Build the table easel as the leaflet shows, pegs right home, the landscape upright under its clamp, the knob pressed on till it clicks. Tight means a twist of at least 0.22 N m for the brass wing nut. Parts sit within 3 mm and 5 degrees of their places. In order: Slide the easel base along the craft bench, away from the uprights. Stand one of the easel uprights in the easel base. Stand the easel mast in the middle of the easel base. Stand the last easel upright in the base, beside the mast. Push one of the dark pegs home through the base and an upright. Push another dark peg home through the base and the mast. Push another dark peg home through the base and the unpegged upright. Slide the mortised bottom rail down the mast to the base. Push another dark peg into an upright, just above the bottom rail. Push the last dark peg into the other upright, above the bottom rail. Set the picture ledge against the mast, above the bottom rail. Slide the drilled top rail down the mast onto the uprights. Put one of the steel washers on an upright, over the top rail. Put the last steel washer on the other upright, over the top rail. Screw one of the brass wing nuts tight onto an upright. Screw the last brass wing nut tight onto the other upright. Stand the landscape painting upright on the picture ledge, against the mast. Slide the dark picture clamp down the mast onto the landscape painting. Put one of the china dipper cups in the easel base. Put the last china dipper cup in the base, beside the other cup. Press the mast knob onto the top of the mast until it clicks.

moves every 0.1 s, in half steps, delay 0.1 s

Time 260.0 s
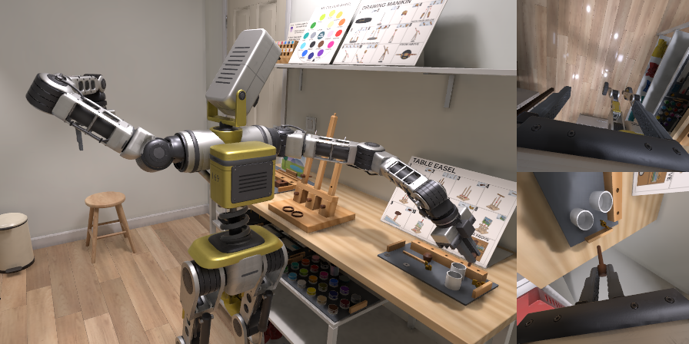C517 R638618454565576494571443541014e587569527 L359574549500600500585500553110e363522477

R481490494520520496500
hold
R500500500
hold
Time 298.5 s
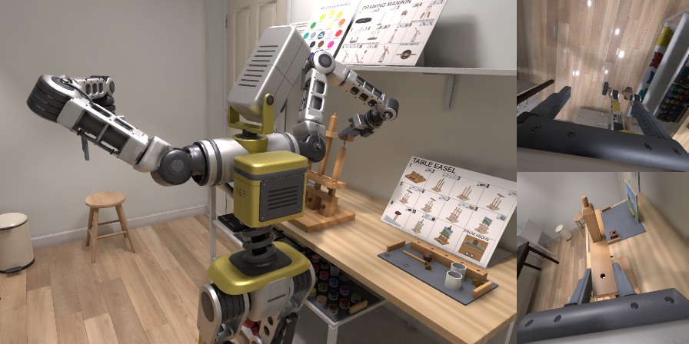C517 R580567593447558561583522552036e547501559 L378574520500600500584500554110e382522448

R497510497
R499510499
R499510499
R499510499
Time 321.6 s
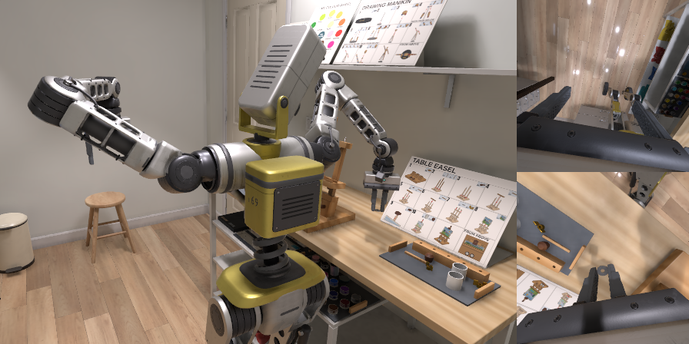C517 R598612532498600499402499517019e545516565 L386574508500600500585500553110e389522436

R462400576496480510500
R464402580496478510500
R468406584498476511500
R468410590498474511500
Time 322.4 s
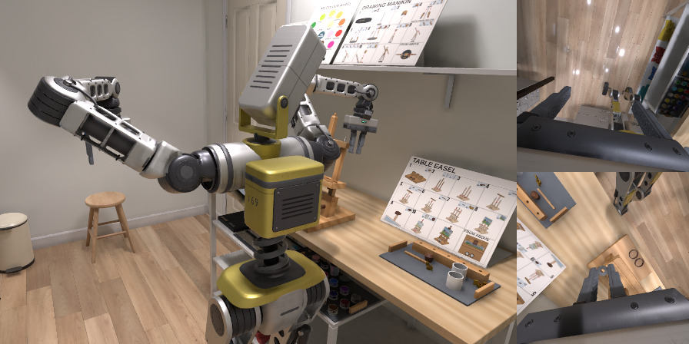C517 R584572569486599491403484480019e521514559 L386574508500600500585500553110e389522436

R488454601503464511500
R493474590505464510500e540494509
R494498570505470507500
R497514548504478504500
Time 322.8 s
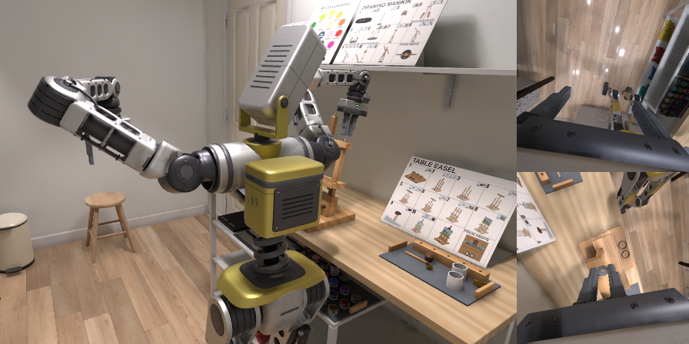C517 R581563589482598488414479455019e529514561 L386574508500600500585500553110e389522436

R499514526504488501500
R501504508
hold
hold
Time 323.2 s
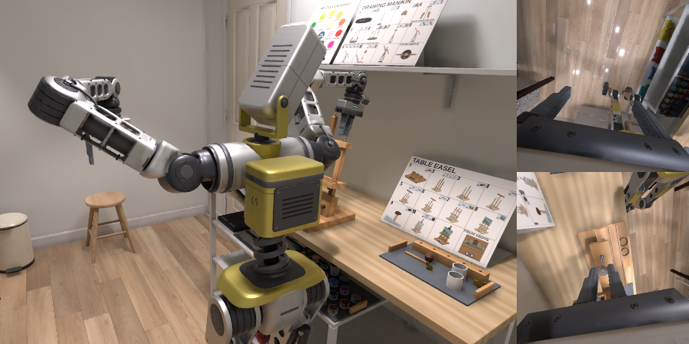C517 R581565594482598489417479448019e530514562 L386574508500600500585500553110e389522436

hold
hold
R501500496
R505500491
R506498490
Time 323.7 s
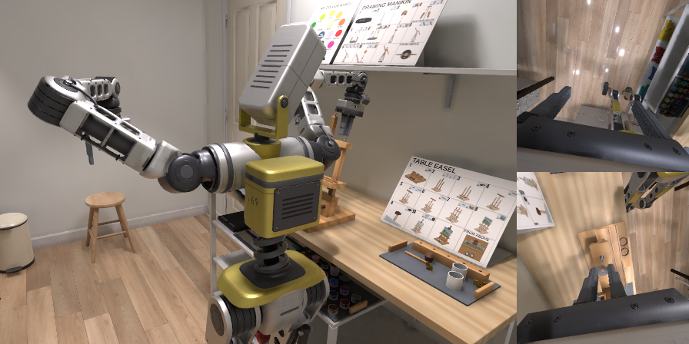C517 R581565593482598489417479448019e530514562 L386574508500600500585500553110e389522436

R506498490499500501500
R505500488
R504500490
R502502491
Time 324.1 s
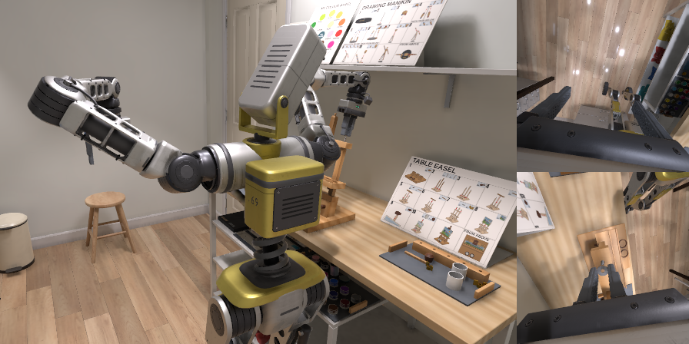C517 R582565591481598488417478448019e530514561 L386574508500600500585500553110e389522436

R502506494
R500508497
R499510499
R499512499
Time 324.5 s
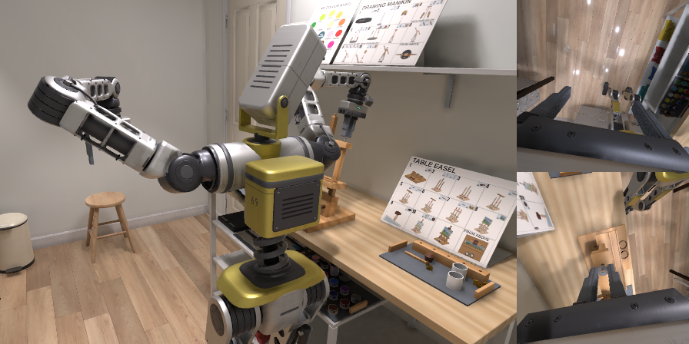C517 R583567590481598488417478448019e530514562 L386574508500600500585500553110e389522436

R499512499
R497510500
R497510500
R499512499
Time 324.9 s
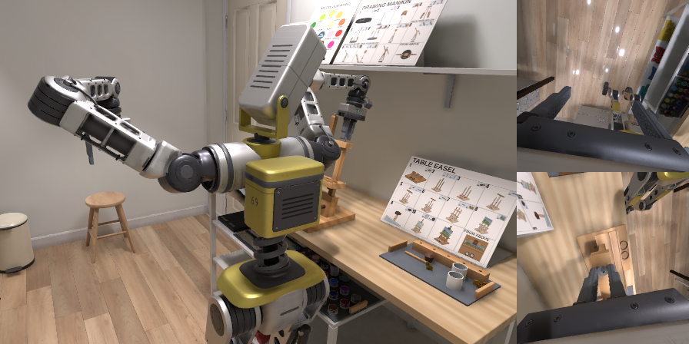C517 R582569590481598488417478448019e529515562 L386574508500600500585500553110e389522436

R499512499
R499510499
R499508499
hold
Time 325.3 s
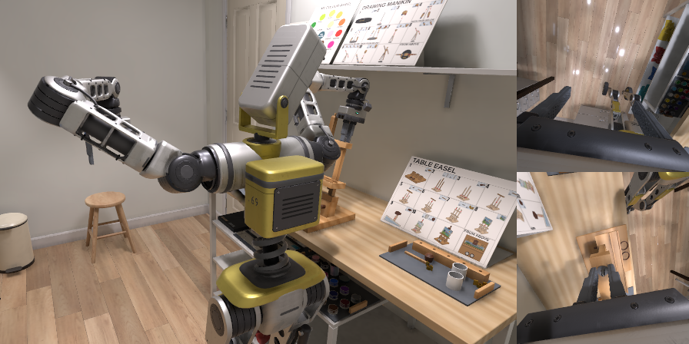C517 R582571590482598488417478448019e528515562 L386574508500600500585500553110e389522436

R499504499
hold
hold
R500500500500500500500
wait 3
R500500500500500500510
R500500500500500500508
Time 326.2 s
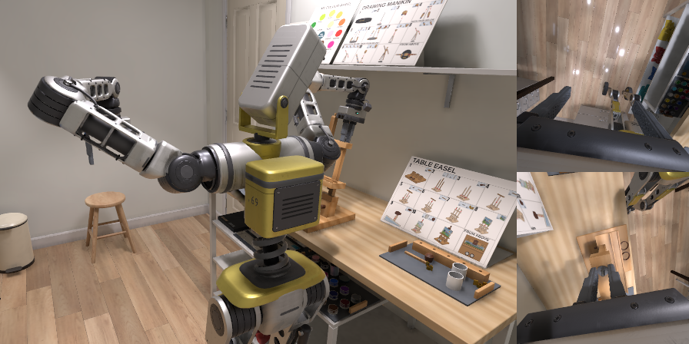C517 R582571589482598488417478448021e528515562 L386574508500600500585500553110e389522436

hold
hold
R501498501
R503484503
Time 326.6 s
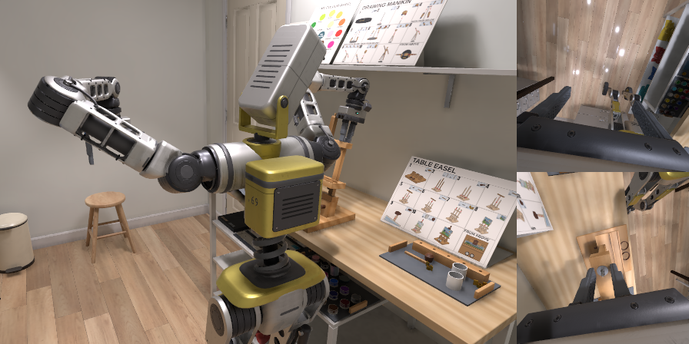C517 R582571590482598488417478448027e528515562 L386574508500600500585500553110e389522436

R505472497
R514476472498508496500
R524492443498516493500
R529522416499520492500
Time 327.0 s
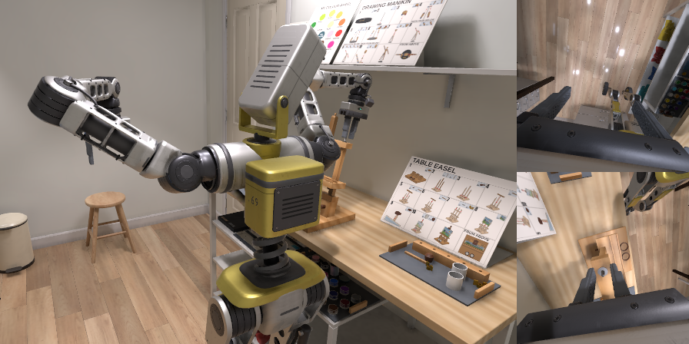C517 R585567584484598489414480453027e528513561 L386574508500600500585500553110e389522436

R531548399499522492500e490494491
R533560393498522493500e501496496
R536564393498522493500e514498502
R539566393498522490500e527498508
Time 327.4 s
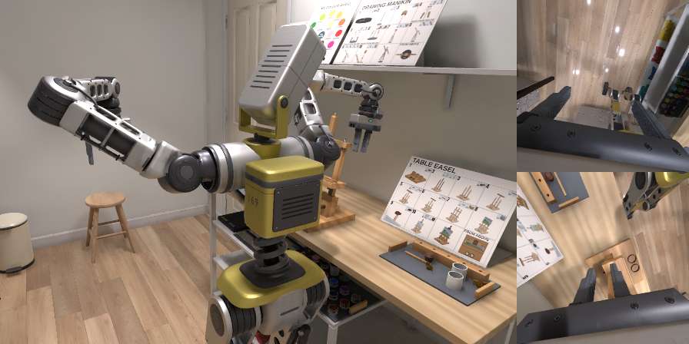C517 R592579561487599491406485468027e528512560 L386574508500600500585500553110e389522436

R540568394498522490500e545498510
R541570397498522493500
R544572400500522494500
R548572401500522494500
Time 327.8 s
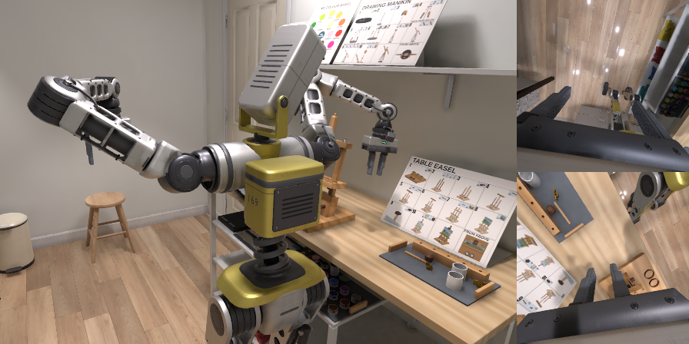C517 R601594538491599493402490485027e542512561 L386574508500600500585500553110e389522436

R549574402498522493500
R551576406499524492500
R554576409501524493500
R559580413502524494500
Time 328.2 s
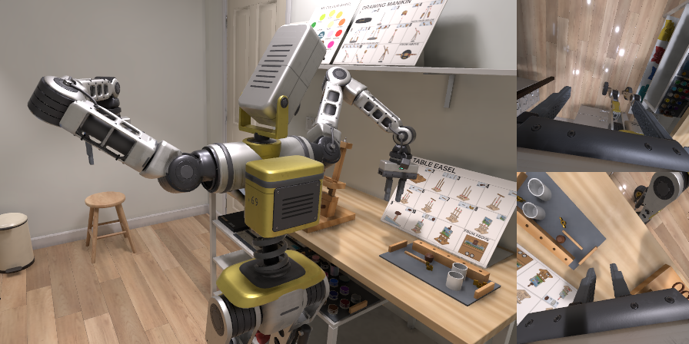C517 R612610518494600495400494502027e569514558 L386574508500600500585500553110e389522436

R560584417502524494500e628578485
R563586423501524493500e617614497
R565588430501524493500e603624490
R562586443504522493500e582620480
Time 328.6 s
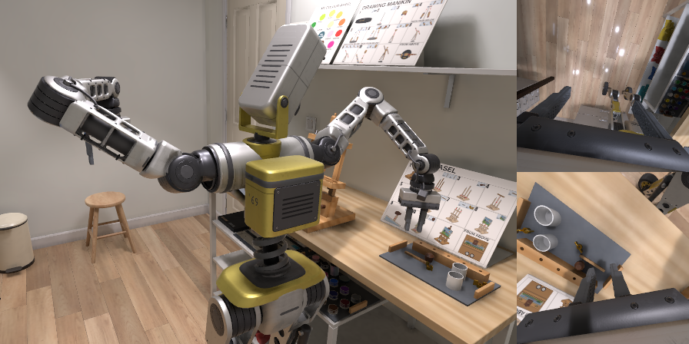C517 R625629501496600498402497521027e595535554 L386574508500600500585500553110e389522436

R553580456504518493500e561602474
R535566472501510496500
R519552488501504499500
R510528495
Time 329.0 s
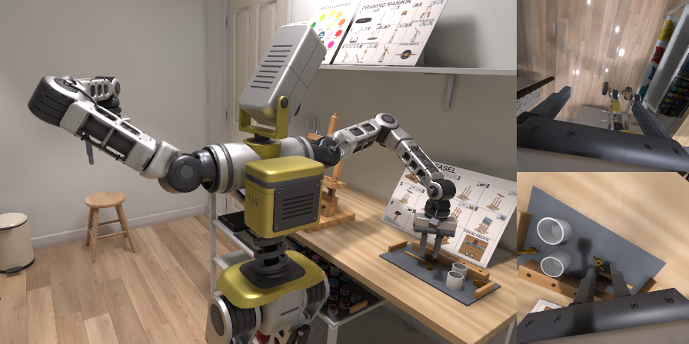C517 R632643494499600500404499529027e605552550 L386574508500600500585500553110e389522436

hold
R501500501
hold
hold
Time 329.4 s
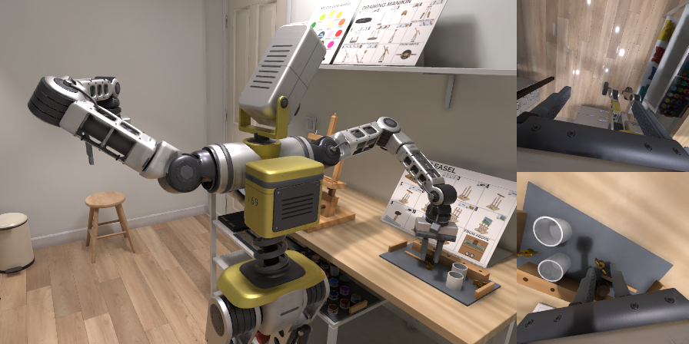C517 R633644494499600500404499529027e605553549 L386574508500600500585500553110e389522436

R500502500
R504504498500494497500
R507508498500490497500
R506514500
R503518500500498500500
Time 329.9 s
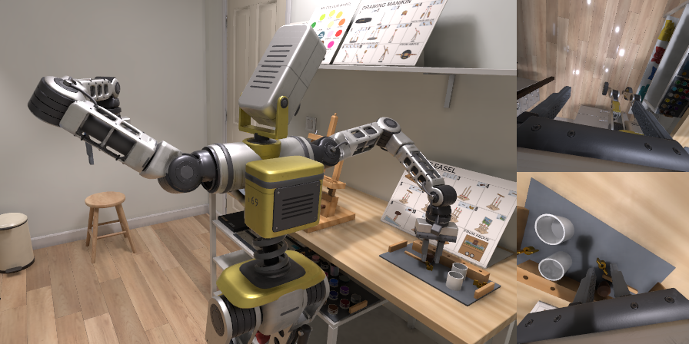C517 R634646494500600500403500525027e605554549 L386574508500600500585500553110e389522436

R500522500
R499524499
R500520500
R501512501
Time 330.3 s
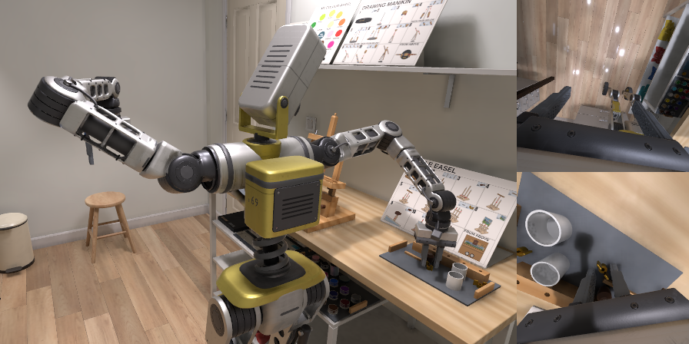C517 R634651494500600500403500525027e607557548 L386574508500600500585500553110e389522436

hold
hold
R499500499500500500473
hold
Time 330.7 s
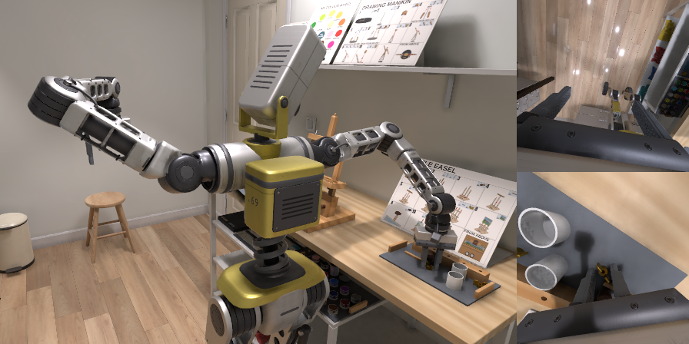C517 R634652494500600500403500525027e607557548 L386574508500600500585500553110e389522436

hold
hold
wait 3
R500482500
R497462503501498501500
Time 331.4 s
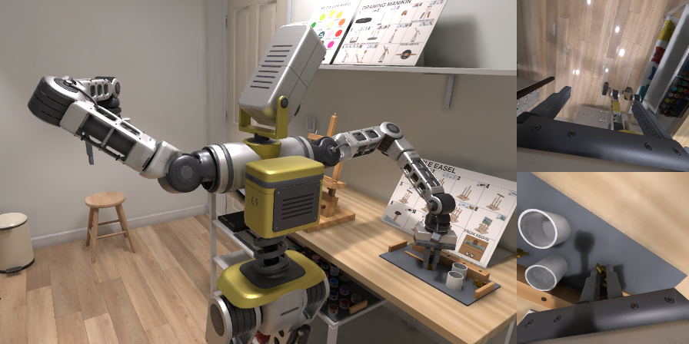C517 R634651494500600500403500525013e606556548 L386574508500600500585500553110e389522436

R480438514501490508500e479466524
R455420527501482517500e466448532
R434412541503474524500
R419414552504466528500
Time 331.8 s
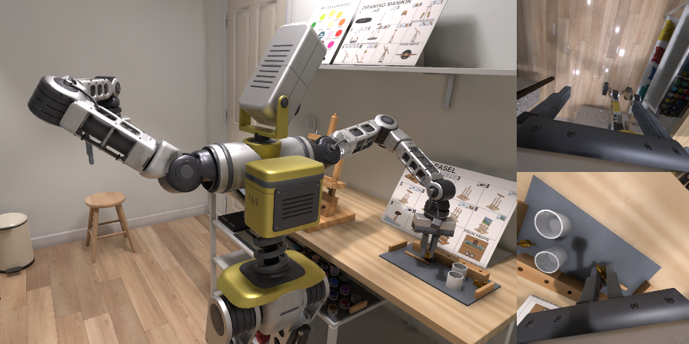C517 R627636498492600500401492515013e599545554 L386574508500600500585500553110e389522436

R414416557506462529500
R413418562506462529500
R414420563506460529500
R416420564507458528500
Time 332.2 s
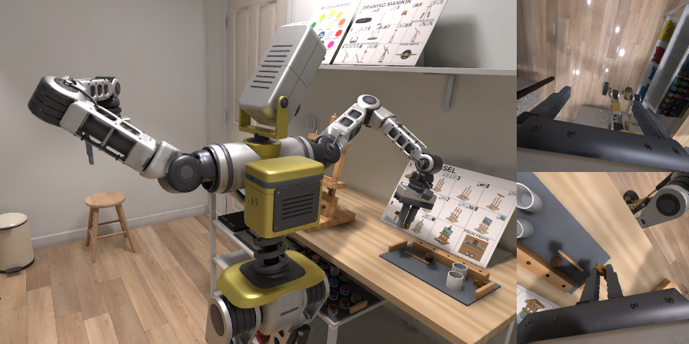C517 R609618511472596499405472487013e582530562 L386574508500600500585500553110e389522436

R419420567510458525500
R420422568510458525500
R421422571511454523500
R424422574513452522500
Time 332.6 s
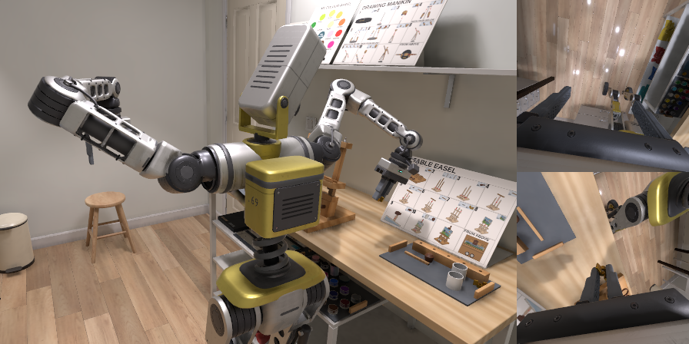C517 R592601525456590493421458456013e558519566 L386574508500600500585500553110e389522436

R427424577514452520500
R430426579515450519500
R434430583518446516500
R439432587519444514500e427456443
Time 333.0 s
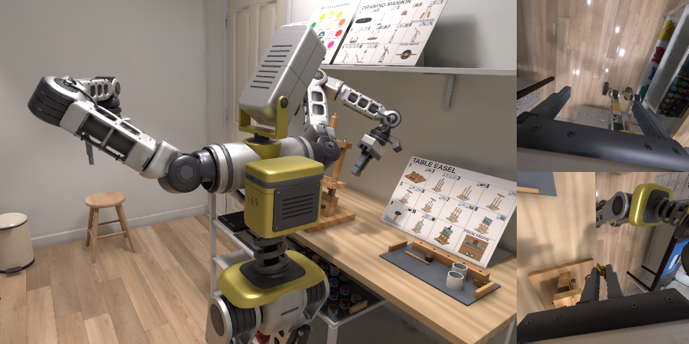C517 R576585542449584484449455426013e535512561 L386574508500600500585500553110e389522436

R445436593521444513500e451450432
R449440597523444510500e472456435
R456446600526444507500e482474457
R462450603529444504500
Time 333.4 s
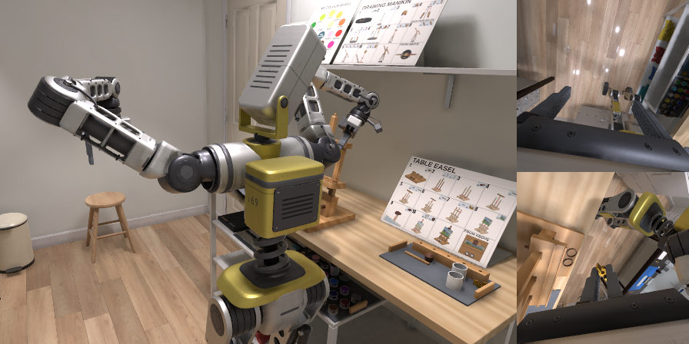C517 R564571562452584474489465407013e526504549 L386574508500600500585500553110e389522436

R468458605528446501500
R472466609528448498500
R480472613530448497500
R486478618532448494500
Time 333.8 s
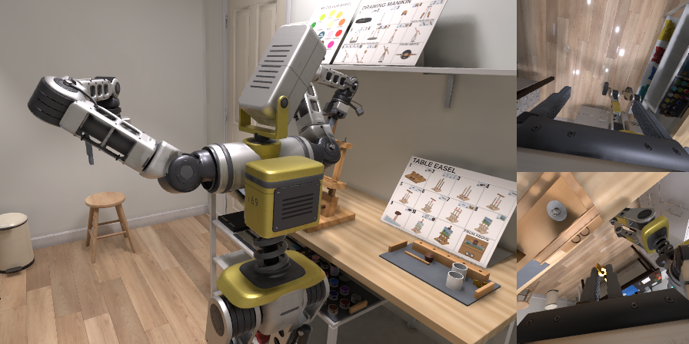C517 R558563585463589474529484406013e526505551 L386574508500600500585500553110e389522436

R495486624533448490500
R499492625533452490500e531524538
R501498610526464491500e535526539
R504504589519476493500
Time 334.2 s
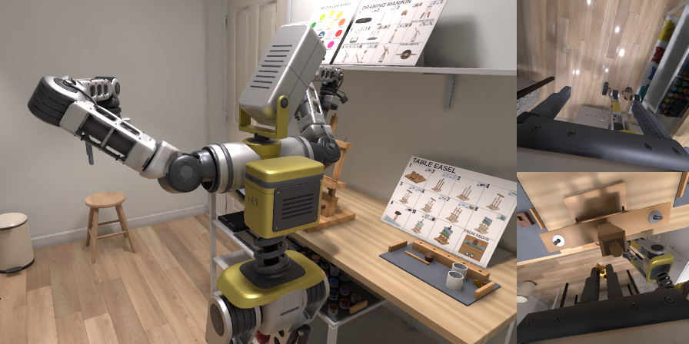C517 R556560611478596483561500421013e532511559 L386574508500600500585500553110e389522436

R502512564
R500514543
R500510524
hold
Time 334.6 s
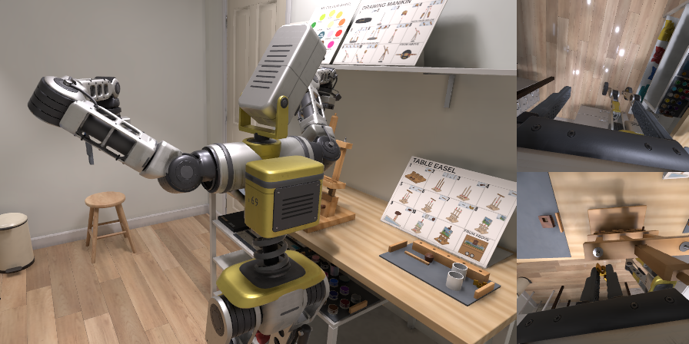C517 R557563623482597487566503425013e536516565 L386574508500600500585500553110e389522436

hold
hold
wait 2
R503500503501498499500
R509502505
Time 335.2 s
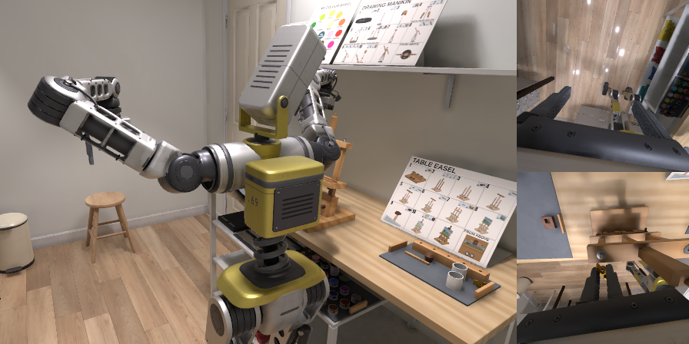C517 R557563623481598488566504425013e536516565 L386574508500600500585500553110e389522436

R510502506
R510504506501500501500
R509504508503498500500
R507502507
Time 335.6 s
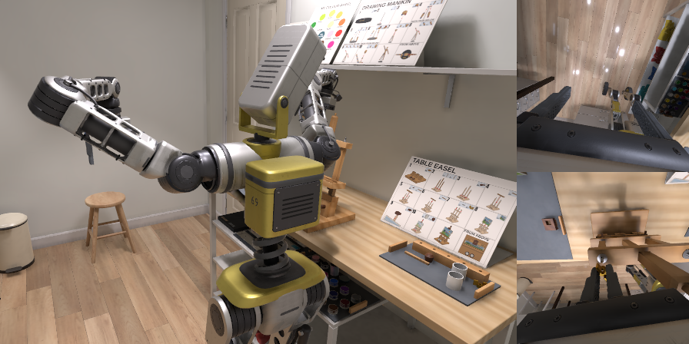C517 R559564625482598489567504426013e538517566 L386574508500600500585500553110e389522436

R506504505
R504508504
R501510501
R500510500
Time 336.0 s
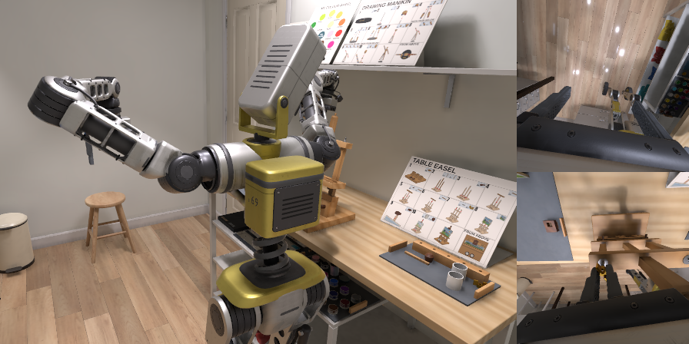C517 R560565626482598489568504427013e538518567 L386574508500600500585500553110e389522436

R499510499
R497510497
R496510499
R497510500
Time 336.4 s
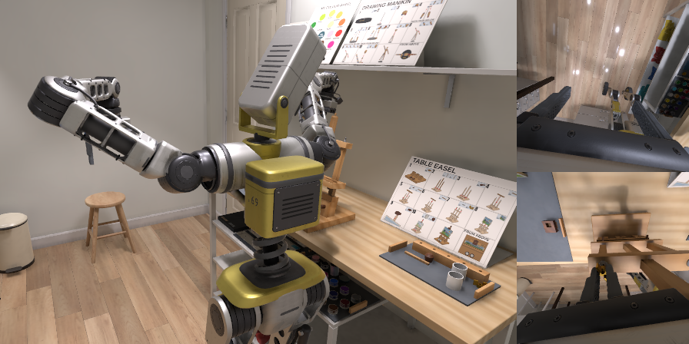C517 R560567625482598489568504426013e537518567 L386574508500600500585500553110e389522436

R499512499
R499508499
R499504499
R500500500
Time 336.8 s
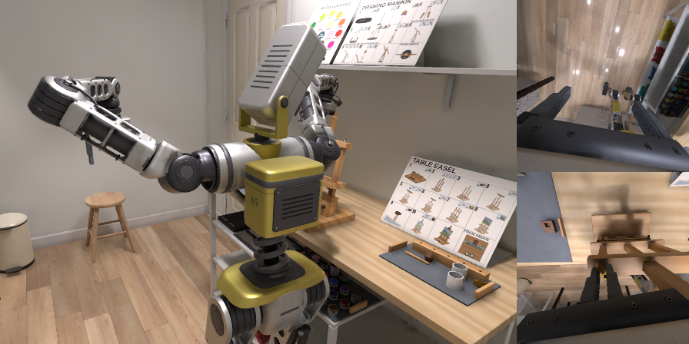C517 R559569625482598489568504426013e536519567 L386574508500600500585500553110e389522436

hold
hold
R500500500494536495500e499500501
R500502500487572491500
R500502500482592490500
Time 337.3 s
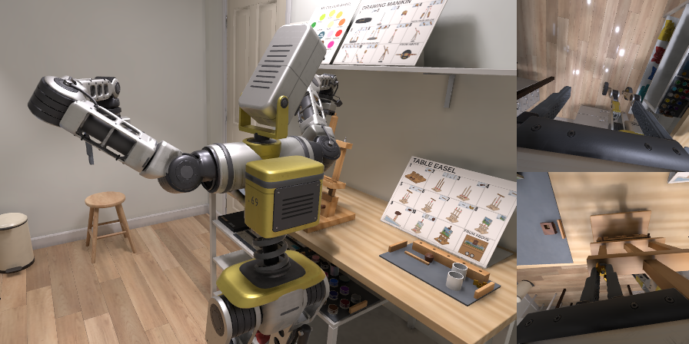C517 R559569625483598489553500415013e536519567 L386574508500600500585500553110e389522436

R500502500481602488500
R500500500481606488500e491512508
R500500500481608488500
R500500500481608488500
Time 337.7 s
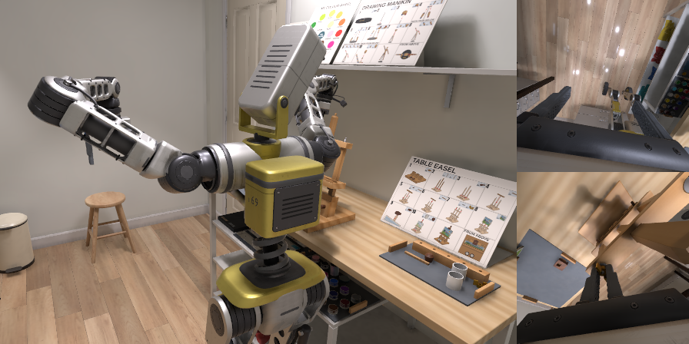C517 R559569625482598489479485403013e533523569 L386574508500600500585500553110e389522436

R499500501481608488500e493512507
R499500501481608488500
R500500500481606488500
R500500500481606488500e495510506
